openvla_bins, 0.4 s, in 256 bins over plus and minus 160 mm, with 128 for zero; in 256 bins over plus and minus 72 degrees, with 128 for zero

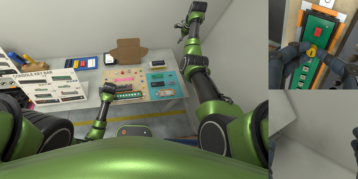R 374 -456 800, 14 -33 94, 14 -93 -34, 126, tips 0 -75 146, 12 74 147, -12 74 147. L -168 50 857, 3 50 86, -30 -82 49, 7, tips 0 12 144, 12 -12 146, -12 -11 146. Camera 835, 0 -43 -90

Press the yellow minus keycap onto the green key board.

128 128 128 128 128 128 255 128 128 128 128 128 128 128 128 128 128 128 129 128 128 128 0 128 130 129 128 126 129 128 126 129
